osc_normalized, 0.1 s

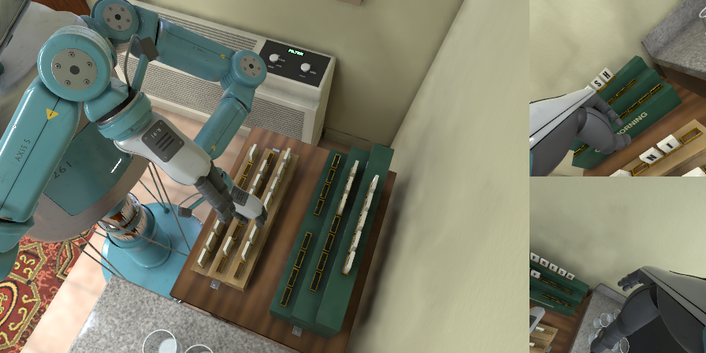R 466 38 636, 0 0 -100, 100 0 0, 96, tips 15 -12 123, 21 106 124, 4 106 125. L 453 155 218, 11 4 -99, -94 -32 -12, 9, tips 15 -30 124, 15 -63 126, 7 -44 74. Base. Camera 699 -92 1148, -28 35 -89, 80 60 -2

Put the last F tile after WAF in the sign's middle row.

[0.000, 0.000, 0.000, 0.000, 0.000, 0.000, -1.00, 0.000, 0.000, 0.000, 0.000, 0.000, 0.000, 0.000, 0.000, 0.000, -0.082, -0.101, -0.070, 0.000, 0.000, 0.000, 0.81, 0.000, 0.000, 0.000, 0.000, 0.000, 0.000, 0.000, 0.000, 0.000, 0.000, 0.000, 0.000]
